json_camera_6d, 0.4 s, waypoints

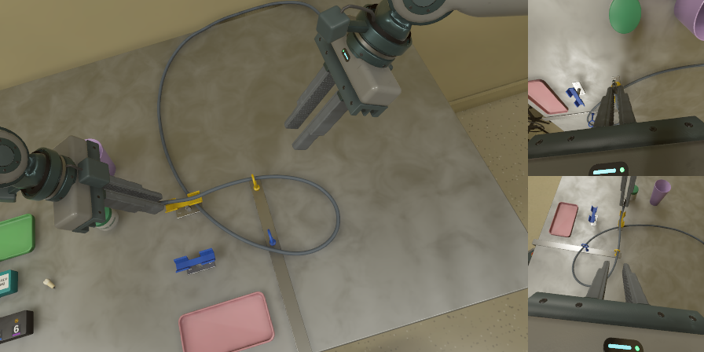R 53 -67 574, -43 51 74, -28 -86 43, 28. L -191 46 652, 52 25 82, -27 -86 43, 9. Camera 1521, -12 -41 -90
{"right": {"position": [0.053, -0.067, 0.574], "rotation": [-0.856, 0.024, -0.516, -0.282, -0.858, 0.428], "gripper": 0.028}, "left": {"position": [-0.191, 0.046, 0.652], "rotation": [-0.811, 0.443, 0.381, -0.266, -0.861, 0.434], "gripper": 0.009}}

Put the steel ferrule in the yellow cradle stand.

{"right": {"position": [0.054, -0.068, 0.572], "rotation": [-0.856, 0.025, -0.516, -0.284, -0.858, 0.428], "gripper": 0.028}, "left": {"position": [-0.190, 0.047, 0.654], "rotation": [-0.796, 0.448, 0.406, -0.264, -0.862, 0.434], "gripper": 0.000}}
